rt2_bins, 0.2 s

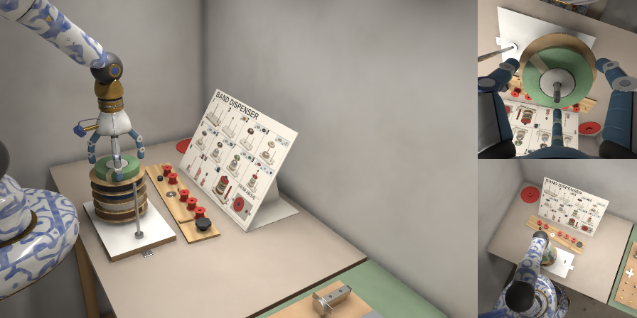R 356 69 170, 0 -1 -100, 26 96 -1, 128, tips 0 -72 147, 63 36 147, -62 35 147. Base. Camera 100 -883 676, 50 74 -46, 84 -54 4

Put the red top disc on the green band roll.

0 128 128 129 128 128 128 25 128 128 128 128 128 128 128 128 128 128 128 128
